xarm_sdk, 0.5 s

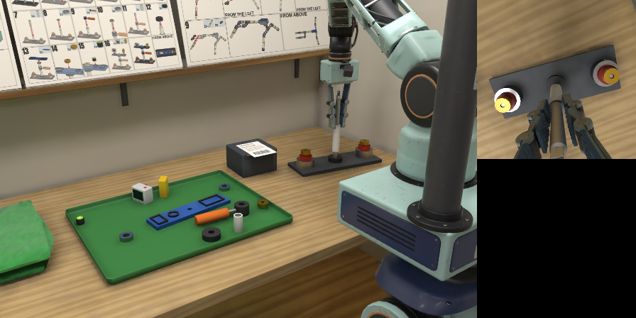R 567 -275 145, 0 -1 -100, -19 -98 1, 20. Base. Camera -451 705 568, 79 -49 -36, -53 -85 -2
arm.set_servo_cartesian([567.1, -275.1, 144.7, 179.5, -0.1, -11.1])
arm.set_gripper_position(125)
base.move(0.0, 0.0, 0.0)

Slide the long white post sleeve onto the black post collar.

arm.set_servo_cartesian([567.2, -275.4, 125.6, 179.4, -0.2, -11.1])
arm.set_gripper_position(66)
